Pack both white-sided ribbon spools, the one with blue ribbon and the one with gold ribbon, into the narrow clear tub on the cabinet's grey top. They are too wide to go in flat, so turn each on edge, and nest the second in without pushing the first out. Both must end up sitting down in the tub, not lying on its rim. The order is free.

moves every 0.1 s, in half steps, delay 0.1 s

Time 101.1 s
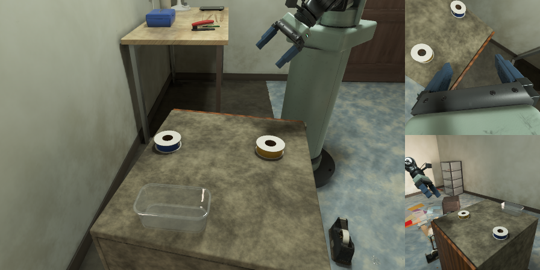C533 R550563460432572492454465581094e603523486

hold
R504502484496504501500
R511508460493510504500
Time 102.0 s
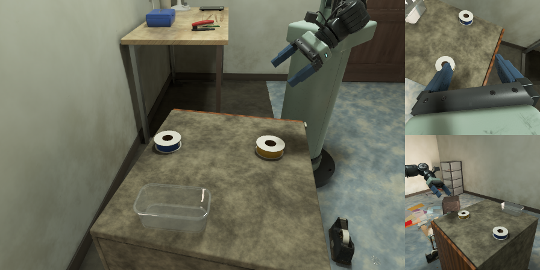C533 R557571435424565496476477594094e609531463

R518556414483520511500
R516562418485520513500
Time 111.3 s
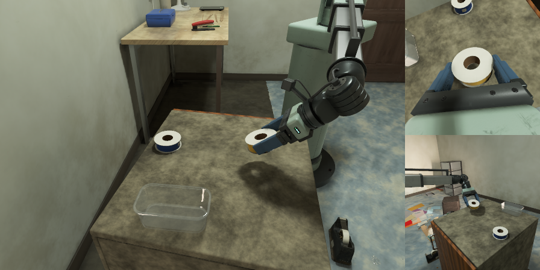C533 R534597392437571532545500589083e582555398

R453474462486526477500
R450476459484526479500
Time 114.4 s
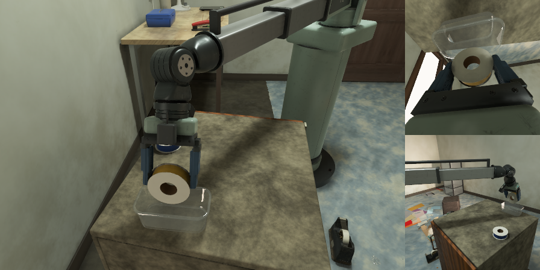C533 R480592346494591458599500486083e499539389

R499556493
R500558494
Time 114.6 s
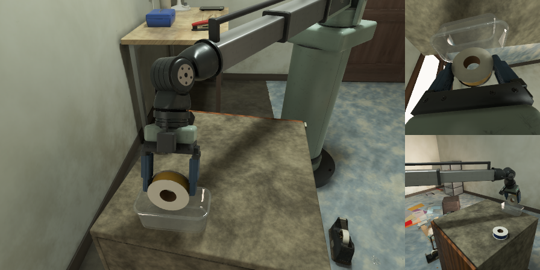C533 R479596345494591458599500485083e499543388

R499556496
R500542497
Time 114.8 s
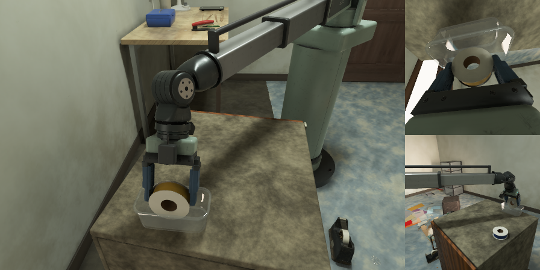C533 R479603345494591458599500485083e499549388

R500530497
R500514500
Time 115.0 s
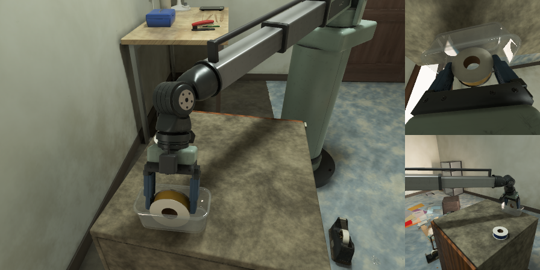C533 R479608344494591458599500485083e499553387

hold
hold
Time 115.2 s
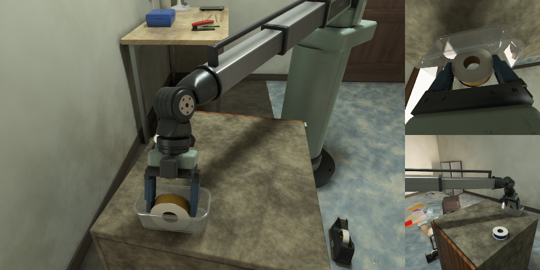C533 R479609344494591458599500485083e499555387

R500502500500500500510
R500502500500500500504
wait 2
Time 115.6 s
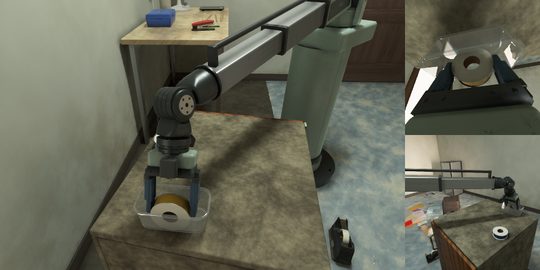C533 R479609344494590458599500485083e499555387

hold
hold
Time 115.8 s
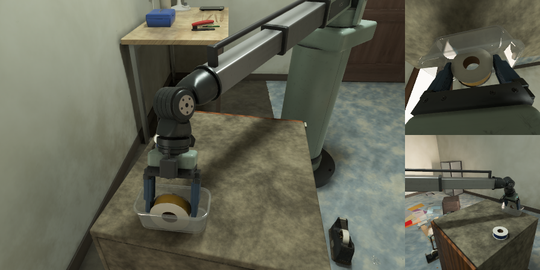C533 R479610344494590458599500485087e499555387

hold
hold
R500472500503500500507
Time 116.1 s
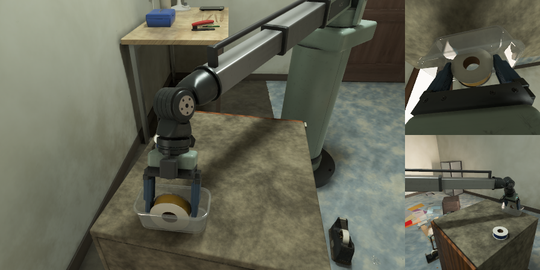C533 R479610344494590458599500485087e499555387

R500444500506500500500
R500426503516500498500
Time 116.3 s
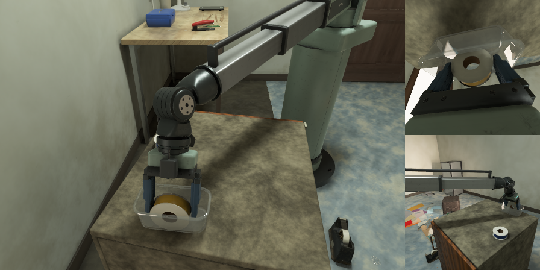C533 R479608344494591458599500485087e499553387

R501424507527498496500
R500434511532490496500
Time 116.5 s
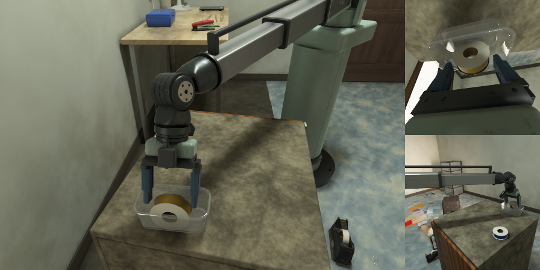C533 R479600344494593463599500485087e498545385

R500446514534484497500
R500462520531478497500
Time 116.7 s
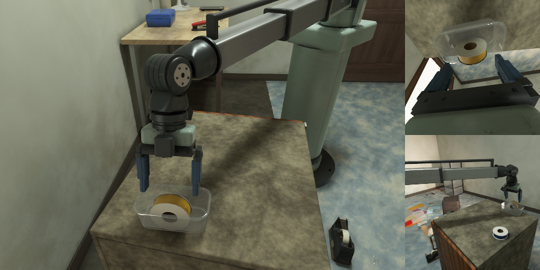C533 R479593345496596474599500488094e497537380

R502466524531476497500
R499474530531474500500
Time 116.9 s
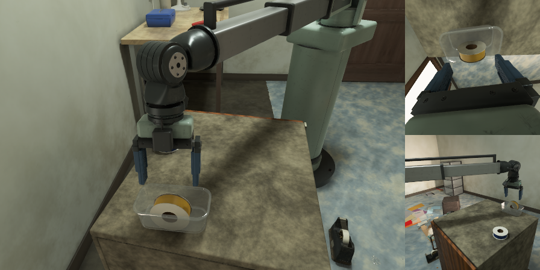C533 R479588347499599484600500495094e496532376

R502478533530474501500
R502482538528474503500
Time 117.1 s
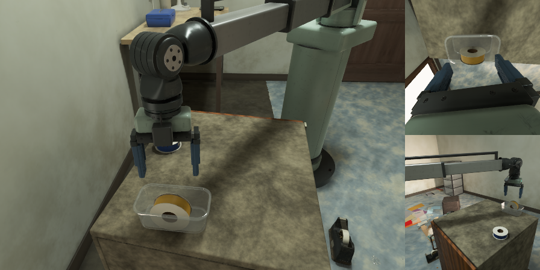C533 R479586350500600495600500505094e495528372

R502486541528474505500
R503492545528474505500
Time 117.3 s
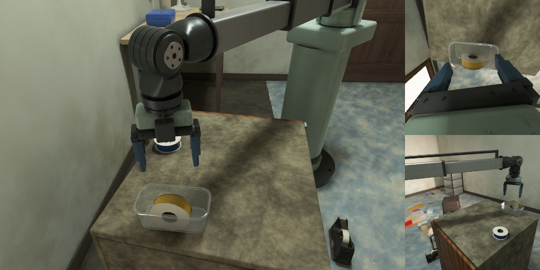C533 R479584354499600506599500514094e495526371

R503494551528474505500
R500498557528474508500
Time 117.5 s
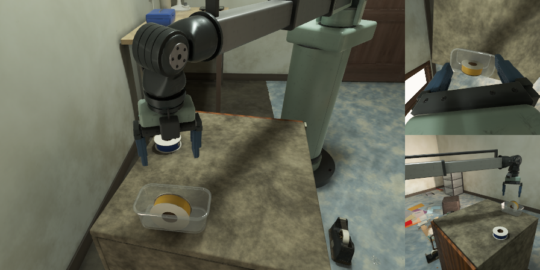C533 R479583359496599516597500524094e497526370

R502502561527474510500
R503506565528474511500
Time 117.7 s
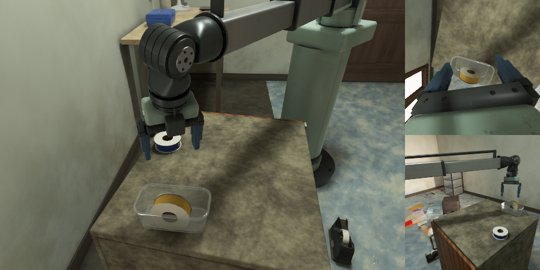C533 R480582365491597525594500533094e500527370

R500508568527474513500
R502512569526474514500
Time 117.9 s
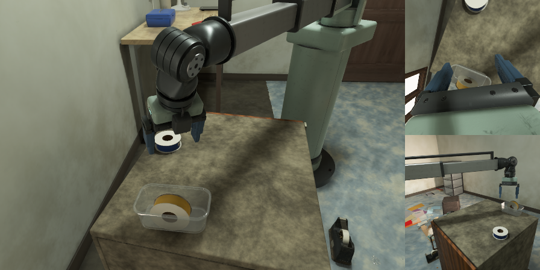C533 R480583372485593533591500542094e504529373

R502516572524474515500
R502518572524474515500
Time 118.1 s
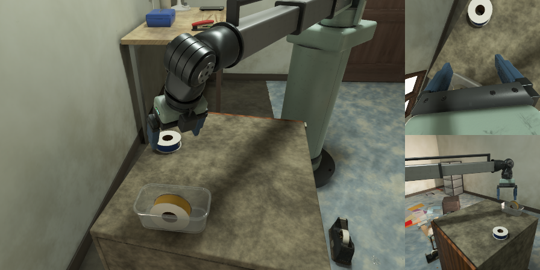C533 R480584379477589539586500550094e508532376

R499520572523476517500
R501526574524474518500
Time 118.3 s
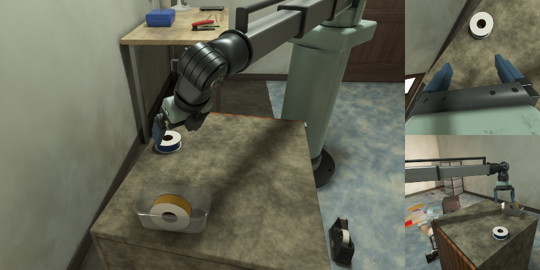C533 R480586386468584544581500558094e513537381

R502528572523474520500
R500530568521474521500
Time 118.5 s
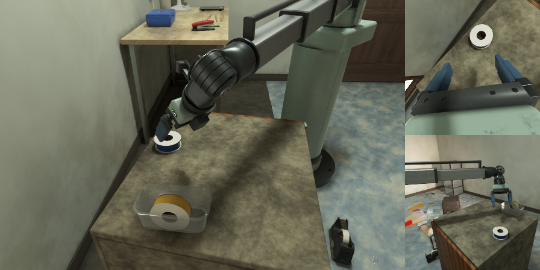C533 R480588394459578548576500565094e518542387

R498534562519474521500
R496538558519474521500
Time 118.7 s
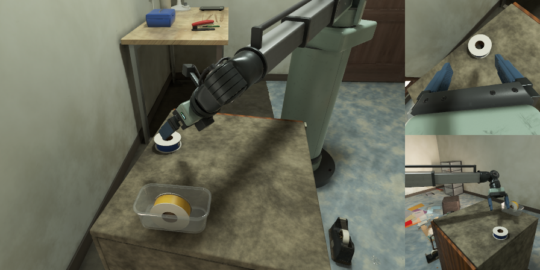C533 R480591401449571549569500572094e524549393

R498540551517474523500
R496546544517474525500
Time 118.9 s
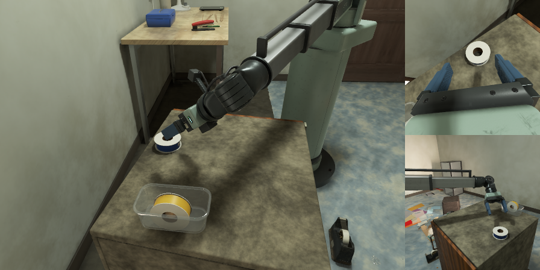C533 R479595407439563548562500578094e529556400

R495548534516474524500
R493544521513478521500
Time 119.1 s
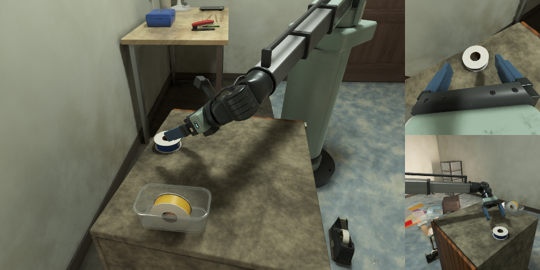C533 R479600412429554545554500584094e534565406

R494536514509482517500
R496520504
